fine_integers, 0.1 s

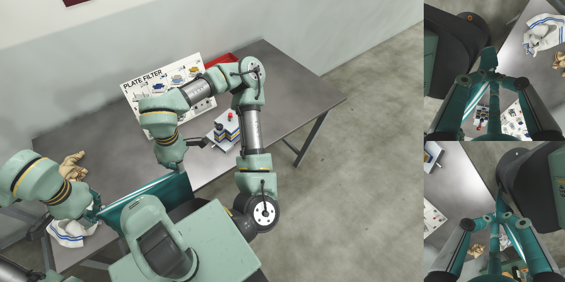R 279 -104 324, -1 0 -100, -50 87 0, 1, tips 0 -6 147, 7 6 146, -8 6 146. L 277 158 325, -1 0 -100, 50 87 0, 0, tips 0 5 146, 9 -2 143, -6 -3 145. Base. Camera -62 -46 913, 50 -27 -82, -54 -84 -5
27861,-10407,32430,8100,-30292,-35,125,0,-614,14720,726,626,14613,-815,603,14621,27714,15800,32538,-8143,-30287,25,0,0,470,14574,894,-168,14261,-574,-311,14519,0,0,0

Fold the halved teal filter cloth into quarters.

27862,-10414,32431,8106,-30290,-30,4448,0,2662,12230,-2820,-1633,11047,2750,-1602,11065,27706,15812,32545,-8139,-30290,26,3857,0,-2365,12370,-2250,1274,11486,2764,1587,11109,-14,0,0
